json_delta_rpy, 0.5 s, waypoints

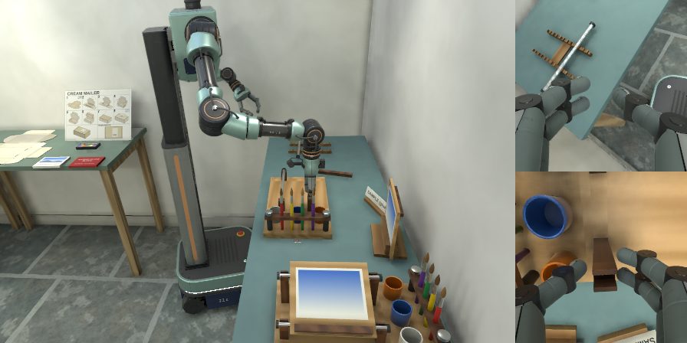R 380 -519 100, 0 3 -100, 25 97 3, 30, tips 0 -23 145, 12 24 147, -12 24 147. L 283 153 192, 44 -57 -70, -90 -27 -34, 22, tips 0 20 146, 12 -19 147, -12 -19 146. Base. Camera 67 -1526 767, 11 87 -48, 99 -16 -6

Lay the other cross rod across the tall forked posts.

{"right": {"position": {"x": 0.4, "y": -0.5, "z": 34.1}, "rotation": {"roll": -0.1, "pitch": -0.1, "yaw": 0.0}, "grip": 0.25, "thumb": {"thumb_x": 0.0, "thumb_y": -1.4, "thumb_z": -0.2}, "index": {"index_x": 0.0, "index_y": 1.0, "index_z": -0.1}, "middle": {"middle_x": 0.0, "middle_y": -0.1, "middle_z": -0.1}}, "left": {"position": {"x": 0.1, "y": 0.3, "z": -0.3}, "thumb": {"thumb_x": 0.0, "thumb_y": -0.3, "thumb_z": 0.2}, "index": {"index_x": 0.0, "index_y": 0.1, "index_z": 0.0}, "middle": {"middle_x": 0.0, "middle_y": -0.1, "middle_z": -0.1}}, "base": {"forward": -0.1, "left": 0.0, "turn_left": 0.0}}
